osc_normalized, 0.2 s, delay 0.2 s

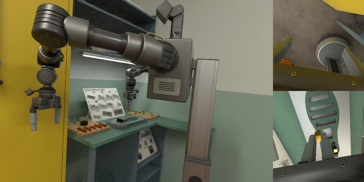R 452 -438 141, 0 -1 -100, -96 28 0, 12. L 519 362 170, 0 0 -100, 0 -100 0, 110. Base. Camera -79 934 409, 32 -94 -9, -94 -33 8

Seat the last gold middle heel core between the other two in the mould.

[0.021, 0.249, -0.126, 0.000, 0.000, 0.000, 1.00, 0.000, 0.000, 0.000, 0.000, 0.000, 0.000, -1.00, 0.000, 0.000, 0.000]
